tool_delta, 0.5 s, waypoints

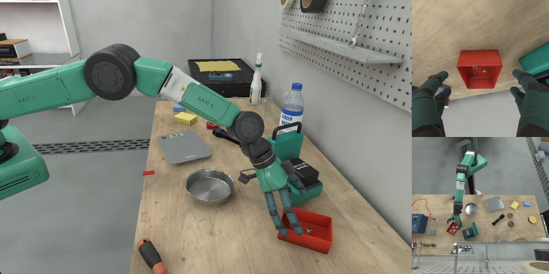R 222 468 462, 53 82 -22, 39 0 92, 118, tips 18 -67 147, 18 67 147, -18 67 147, -18 -67 147. Camera 539, 0 49 87, 100 -1 0

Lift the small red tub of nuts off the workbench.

R500499551500500500466t500514500i500478500m500478500r500522500
